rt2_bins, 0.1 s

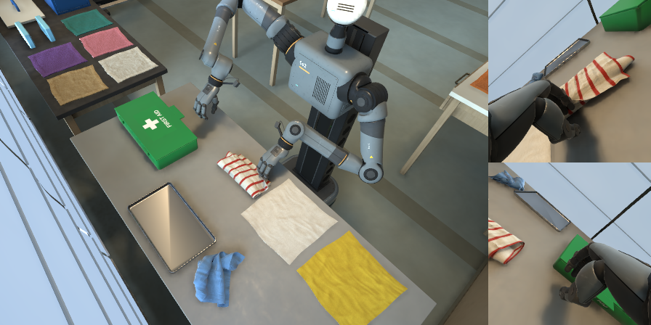R 480 -253 147, 1 1 -100, 100 8 1, 30, tips 16 24 123, 26 70 124, 6 70 125, -15 70 121. L 420 76 37, 11 -1 -99, -99 -5 -11, 29, tips 17 -23 124, 26 -69 124, 6 -70 124, -15 -70 121. Base. Camera 1004 603 1106, -40 -46 -80, -78 63 3

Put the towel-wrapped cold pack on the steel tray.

0 128 128 128 128 128 128 176 128 128 128 128 128 128 128 128 128 128 128 128 128 128 128 128 128 128 176 128 128 128 128 128 128 128 128 128 128 128 128 128 128 128
